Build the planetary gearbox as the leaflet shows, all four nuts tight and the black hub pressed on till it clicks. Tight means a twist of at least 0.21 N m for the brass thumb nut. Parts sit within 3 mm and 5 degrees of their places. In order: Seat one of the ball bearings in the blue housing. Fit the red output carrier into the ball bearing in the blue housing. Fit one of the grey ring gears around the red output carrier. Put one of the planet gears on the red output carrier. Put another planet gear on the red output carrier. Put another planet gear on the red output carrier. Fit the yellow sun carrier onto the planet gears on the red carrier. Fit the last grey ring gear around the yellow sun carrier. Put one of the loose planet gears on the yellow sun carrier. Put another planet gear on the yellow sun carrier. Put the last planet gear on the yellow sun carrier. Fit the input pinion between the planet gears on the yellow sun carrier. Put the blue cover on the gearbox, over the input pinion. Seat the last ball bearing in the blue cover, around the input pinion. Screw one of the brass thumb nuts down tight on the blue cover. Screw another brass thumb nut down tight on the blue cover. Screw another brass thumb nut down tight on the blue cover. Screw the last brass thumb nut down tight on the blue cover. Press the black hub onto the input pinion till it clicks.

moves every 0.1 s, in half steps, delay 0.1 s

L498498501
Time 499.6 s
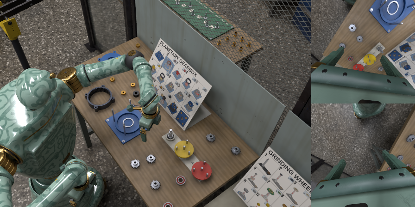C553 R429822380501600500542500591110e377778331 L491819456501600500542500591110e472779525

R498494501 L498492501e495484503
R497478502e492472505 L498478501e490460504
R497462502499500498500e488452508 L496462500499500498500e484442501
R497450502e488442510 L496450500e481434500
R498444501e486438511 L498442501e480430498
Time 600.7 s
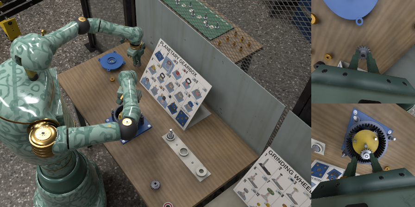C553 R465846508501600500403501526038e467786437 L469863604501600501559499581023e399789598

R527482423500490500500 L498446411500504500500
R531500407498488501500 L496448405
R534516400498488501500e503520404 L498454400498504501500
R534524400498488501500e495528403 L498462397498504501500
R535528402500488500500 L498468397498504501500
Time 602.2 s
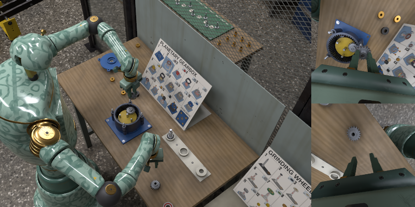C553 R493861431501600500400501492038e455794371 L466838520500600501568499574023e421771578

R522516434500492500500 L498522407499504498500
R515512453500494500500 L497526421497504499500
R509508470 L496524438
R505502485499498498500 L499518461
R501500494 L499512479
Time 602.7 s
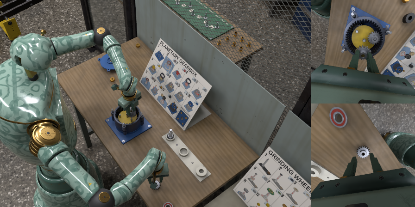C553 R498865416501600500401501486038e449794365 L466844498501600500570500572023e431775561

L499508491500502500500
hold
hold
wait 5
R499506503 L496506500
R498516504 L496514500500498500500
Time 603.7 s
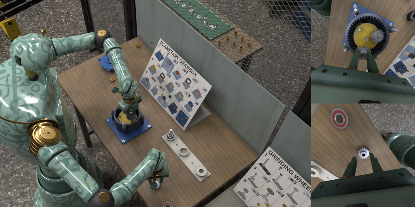C553 R498865416501600500401501485038e449794364 L466846496500600500570500571023e432776559

R497528502 L497516502
R497534502501500502500 L498512501
R498528501 L497512499
R498516501500500500474 L499514498
L499520498
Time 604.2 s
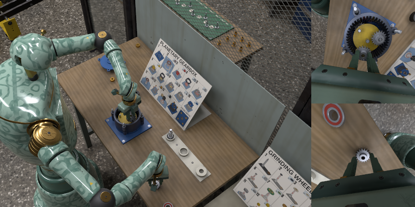C553 R497872417500600500401500485038e449797366 L465850496500600500570500572023e432779559

L497526499
L497524499
L497516499
L497508499
hold
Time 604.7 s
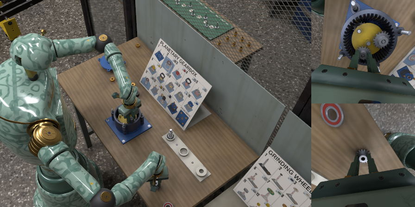C553 R497873417500600500401500485023e449797366 L466856496501600500570499572023e432783558

hold
L497502499500500500515
L497502499500500500506
hold
hold
R500494500 L500492500
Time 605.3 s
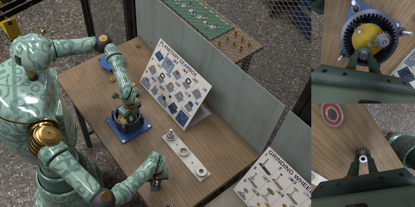C553 R497873417501600500401500485023e449797366 L465857496501600500570500572029e432783558

R500484500 L500480500
R496474505500498500500 L500466500
R489470516500492500500 L498452501
R483468530500486500500 L497450507500500500540
R482470535500484500500 L496462512500500500540
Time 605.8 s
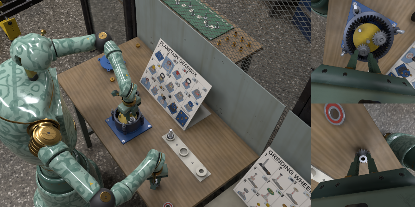C553 R496868419501600500402501482023e450796366 L465850496501600500570499572029e432779559

R476470544500480500500 L489472528500500500524
R467466559500474500500 L483476551
R461462572500468500500 L475484573
R457460577500464500500 L471494592
R456460580500464500500 L467502601
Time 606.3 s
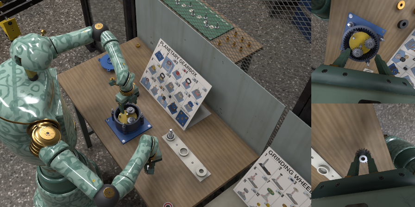C553 R489860433501600500408501460023e454794370 L462842507501600500569499572074e427773570

R458460579500464500500 L466510602
R457460577501464502500 L465516601
R457460577501464502500 L465520601
R455458578500464500500 L465522601
R456458580500464500500 L466522600
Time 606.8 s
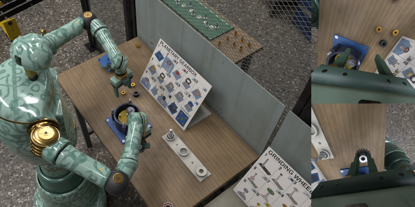C553 R477849455501600500427501431023e462792384 L453845535501600500570499572074e409775591

R458460579500464500500 L466520600
R457462577500464500500 L467520601
R457470577500464500500 L466522600
R457480577501464502500 L467520597
R457488577501464502500 L466520600
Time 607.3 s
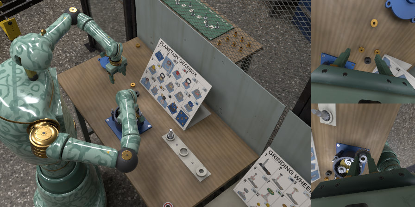C553 R465839477501600500456500410023e469788405 L444851563501600500570500572074e386779605

R457494575500466500500 L466520600
R462498567502468499500 L467522597
R468502558502472499500 L468520599
R474506545501480502500 L469518596
R480510532501486502500 L468520594
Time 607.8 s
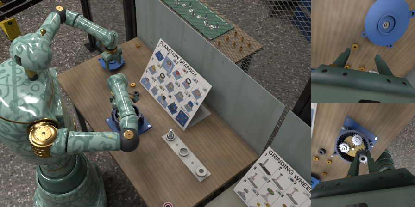C553 R454838496501600499486500401023e469788426 L435857591501600500570499572074e368781609

R488516522502490499500 L472516582
R491524515502492499500 L479512563
R494528509500494500500e491532508 L485508547
R497522502 L489506528
R499514498 L494502516
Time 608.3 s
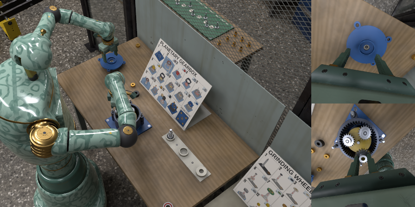C553 R451844503501600500496500400023e467794432 L429861612501600500570499572074e360781610

hold
hold
hold
hold
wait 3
R499506503
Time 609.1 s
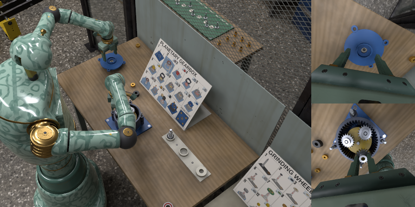C553 R451846503501600500496500400023e467796432 L428862614501600500569499572074e360781610

R499514503
R498514501502502499500
R500512500
R499512498
R497514499
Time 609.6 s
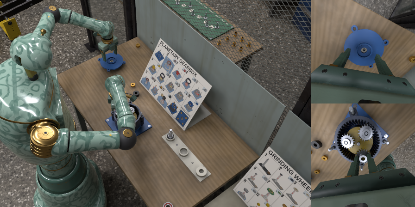C553 R451849503501600500495500400023e466798432 L428862614501600500570499572074e360781610

R497520499
R497524499
R497524499
R498518501
R498508501
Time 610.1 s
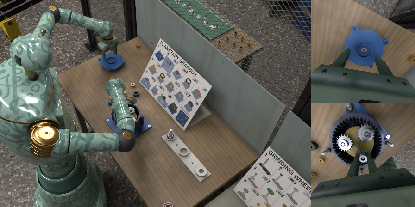C553 R451855503501600500495500400023e464802432 L428862614501600500570499572074e360781610

hold
hold
R500502500500500500514
R500502500500500500506
hold
R499500498
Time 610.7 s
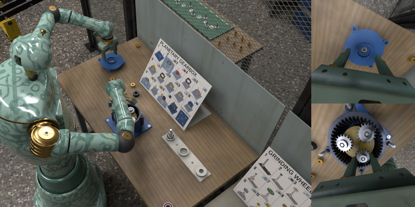C553 R451856503501600500496500400035e464803432 L428862614501600500569499572074e360781610

R499492498
R500480500
R503472501
R508468497
R517468494500500500505
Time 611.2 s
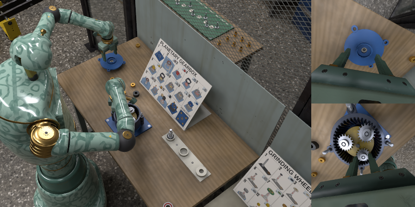C553 R451853503501600500496500400029e465801432 L428862614501600500569499572074e360781610

R527474490
R542476485
R559476481
R577476475
R590478471e507496470
